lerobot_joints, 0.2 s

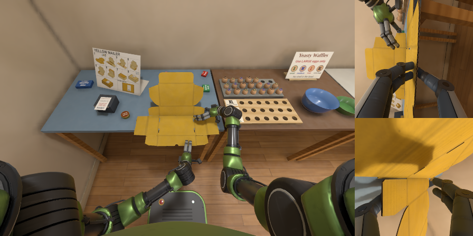R joints 11 13 89 36 -64 -140, 632 -144 860, 17 85 -50, -85 38 37, 76, tips 0 -47 146, 12 46 147, -12 46 146. L joints -59 -13 108 -30 -71 53, 436 -69 826, 96 -17 -21, -20 4 -98, 0, tips 0 8 144, 12 -6 145, -12 -6 146. Torso joints 579. Base. Camera 105 -1 1574, 57 0 -82, 0 -100 0
{"right_j1.pos": 10.7, "right_j2.pos": 12.6, "right_j3.pos": 89.3, "right_j4.pos": 35.9, "right_j5.pos": -63.5, "right_j6.pos": -139.7, "right_grip.pos": 60, "right_thumb_x.pos": 0.0, "right_thumb_y.pos": -47.1, "right_thumb_z.pos": 145.6, "right_index_x.pos": 11.5, "right_index_y.pos": 45.7, "right_index_z.pos": 146.7, "right_middle_x.pos": -11.5, "right_middle_y.pos": 46.4, "right_middle_z.pos": 146.4, "left_j1.pos": -59.0, "left_j2.pos": -12.9, "left_j3.pos": 108.3, "left_j4.pos": -29.6, "left_j5.pos": -70.9, "left_j6.pos": 52.8, "left_grip.pos": 0, "left_thumb_x.pos": 0.0, "left_thumb_y.pos": 7.8, "left_thumb_z.pos": 144.4, "left_index_x.pos": 11.5, "left_index_y.pos": -6.3, "left_index_z.pos": 145.3, "left_middle_x.pos": -11.5, "left_middle_y.pos": -5.9, "left_middle_z.pos": 145.6, "t1.pos": 579.5, "forward.pos": 0.0, "left.pos": 0.0, "turn_left.pos": 0.0}

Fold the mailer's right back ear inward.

{"right_j1.pos": 11.1, "right_j2.pos": 11.2, "right_j3.pos": 94.5, "right_j4.pos": 31.7, "right_j5.pos": -67.9, "right_j6.pos": -135.0, "right_grip.pos": 60, "right_thumb_x.pos": 0.0, "right_thumb_y.pos": -46.6, "right_thumb_z.pos": 145.7, "right_index_x.pos": 11.5, "right_index_y.pos": 46.2, "right_index_z.pos": 146.2, "right_middle_x.pos": -11.5, "right_middle_y.pos": 46.0, "right_middle_z.pos": 146.4, "left_j1.pos": -58.9, "left_j2.pos": -12.9, "left_j3.pos": 108.4, "left_j4.pos": -29.5, "left_j5.pos": -71.0, "left_j6.pos": 52.6, "left_grip.pos": 0, "left_thumb_x.pos": 0.0, "left_thumb_y.pos": -17.3, "left_thumb_z.pos": 129.8, "left_index_x.pos": 11.5, "left_index_y.pos": 15.8, "left_index_z.pos": 133.2, "left_middle_x.pos": -11.5, "left_middle_y.pos": 14.9, "left_middle_z.pos": 133.8, "t1.pos": 579.5, "forward.pos": -0.2, "left.pos": -0.2, "turn_left.pos": 0.0}
